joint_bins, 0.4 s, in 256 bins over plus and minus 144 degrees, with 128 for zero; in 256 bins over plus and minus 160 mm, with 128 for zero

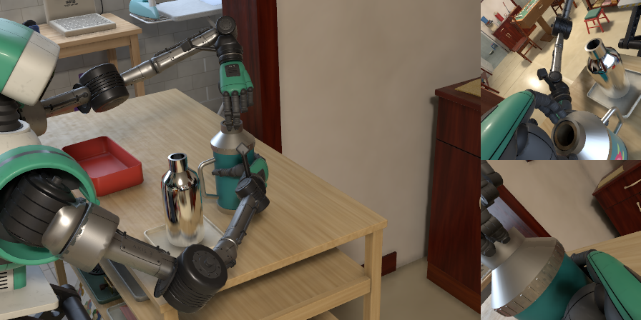R joints 58 22 -59 77 107 -20 25, 602 115 115, -16 97 -21, 99 16 1, 96, tips 16 -10 123, 22 106 124, 5 101 127, -12 101 123, -28 99 105. L joints 99 14 -53 36 98 -110 -83, 602 118 237, 0 0 -100, 39 92 0, 52, tips 15 -14 124, 24 -81 126, 7 -81 125, -10 -40 66, -21 -39 60. Torso joints 208. Base. Camera -106 -1211 834, 43 79 -42, 86 -50 -6

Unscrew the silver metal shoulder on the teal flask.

128 128 128 128 128 128 128 223 128 128 128 128 128 128 128 128 128 128 128 128 128 128 128 128 128 128 127 128 128 127 85 130 110 123 127 135 126 127 135 125 128 128 126 128 128 126 128 128 128 128
